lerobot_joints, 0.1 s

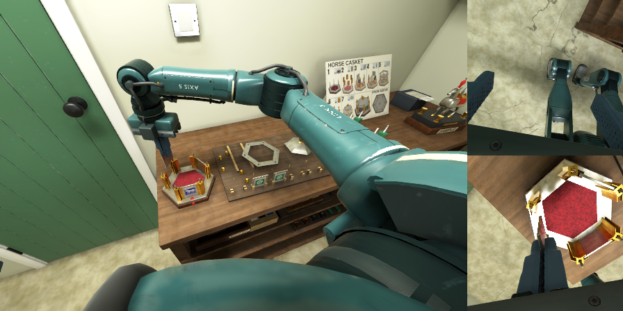R joints 91 16 -86 76 -90 95 97, 520 -49 149, -1 0 -100, -60 -80 0, 2. L joints -8 130 21 133 126 -71 47, 304 263 233, 1 1 -100, 0 -100 -1, 110. Torso joints 372. Base. Head -29 43. Camera 101 -40 485, 63 -36 -69, -49 -87 0
{"right_j1.pos": 91.0, "right_j2.pos": 16.3, "right_j3.pos": -86.0, "right_j4.pos": 75.8, "right_j5.pos": -89.7, "right_j6.pos": 94.6, "right_j7.pos": 96.5, "right_grip.pos": 2, "left_j1.pos": -7.5, "left_j2.pos": 130.3, "left_j3.pos": 21.0, "left_j4.pos": 133.3, "left_j5.pos": 126.5, "left_j6.pos": -70.7, "left_j7.pos": 47.4, "left_grip.pos": 100, "t1.pos": 372.3, "forward.pos": 0.0, "left.pos": 0.0, "turn_left.pos": 0.0, "pan.pos": -29.4, "tilt.pos": 43.4}

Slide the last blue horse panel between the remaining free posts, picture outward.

{"right_j1.pos": 89.6, "right_j2.pos": 14.5, "right_j3.pos": -86.7, "right_j4.pos": 73.6, "right_j5.pos": -91.1, "right_j6.pos": 92.7, "right_j7.pos": 98.7, "right_grip.pos": 0, "left_j1.pos": -7.5, "left_j2.pos": 130.3, "left_j3.pos": 21.0, "left_j4.pos": 133.3, "left_j5.pos": 126.5, "left_j6.pos": -70.6, "left_j7.pos": 47.4, "left_grip.pos": 100, "t1.pos": 372.3, "forward.pos": -0.2, "left.pos": -0.2, "turn_left.pos": 0.0, "pan.pos": -29.4, "tilt.pos": 43.4}
